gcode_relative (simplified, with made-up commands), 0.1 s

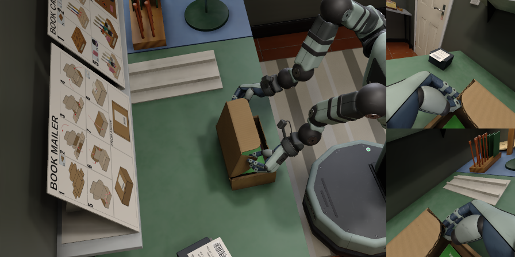R 572 -102 171, 76 50 -42, 42 -86 -27, 3, tips 12 30 104, 17 45 105, 4 47 106, -11 44 102. L 573 111 171, 73 -52 -45, -45 -86 25, 2, tips 13 -29 105, 18 -44 106, 3 -45 105, -11 -43 103. Base. Camera 833 936 1653, -6 -55 -83, -98 21 -7

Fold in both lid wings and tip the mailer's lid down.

T1 G91 G1 X-8.1 Y-0.2 Z-10.4 A0.5 B-2.2 C1.5 S0.0
T2 G91 G1 X-8.2 Y1.1 Z-10.8 A-0.6 B-2.0 C-1.2 S0.0
